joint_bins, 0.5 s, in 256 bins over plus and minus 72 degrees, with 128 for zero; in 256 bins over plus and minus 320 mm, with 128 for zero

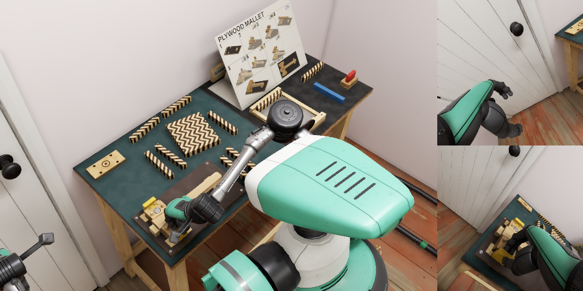R joints 112 0 -95 109 -118 88 -80, 381 163 68, 1 -1 -100, 98 20 1, 9, tips 16 32 124, 23 57 125, 7 56 126, -10 43 56, -22 42 51. L joints 119 99 -89 96 83 -71 8, 465 575 154, 0 2 -100, -98 -21 -1, 65, tips 15 -7 124, 24 -87 125, 6 -87 125, -10 -40 66, -22 -39 60. Torso joints 184. Base. Camera -173 442 1116, 53 -40 -75, -61 -79 0

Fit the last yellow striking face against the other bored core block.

128 128 127 128 127 128 128 0 128 124 129 128 130 129 128 130 129 128 128 128 128 128 128 127 126 128 129 127 128 131 171 128 128 128 128 128 128 128 128 128 128 128 128 128 128 128 128 128 128 128
